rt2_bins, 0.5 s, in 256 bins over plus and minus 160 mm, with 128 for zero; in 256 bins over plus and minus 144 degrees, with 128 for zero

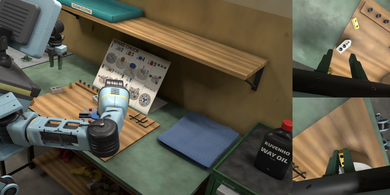R 470 -261 82, 1 8 -100, -100 9 0, 11. L 463 255 160, -1 0 -100, 47 -88 0, 41. Base. Camera -164 -1168 893, 58 64 -50, 78 -62 11

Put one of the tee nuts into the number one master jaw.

0 127 130 127 128 128 128 255 128 128 128 128 128 128 161 128 128 128
